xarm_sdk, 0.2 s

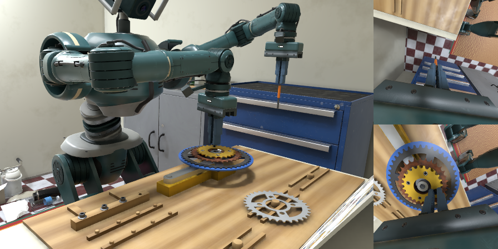R 391 20 87, 0 0 -100, -96 27 0, 8. L 408 346 233, 0 0 -100, -100 -3 0, 4. Base. Camera 875 -647 321, -64 73 -23, 75 67 4
right.set_servo_cartesian([391.0, 19.8, 86.9, -179.7, -0.2, -105.5])
right.set_gripper_position(64)
left.set_servo_cartesian([407.9, 345.6, 232.8, 179.8, -0.1, -88.5])
left.set_gripper_position(31)
base.move(0.0, 0.0, 0.0)

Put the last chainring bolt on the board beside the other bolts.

right.set_servo_cartesian([391.1, 21.4, 93.0, -179.7, 0.1, -105.8])
right.set_gripper_position(0)
left.set_servo_cartesian([408.0, 346.1, 232.8, 179.8, -0.1, -88.5])
left.set_gripper_position(2)
base.move(-0.1, -0.1, 0.0)
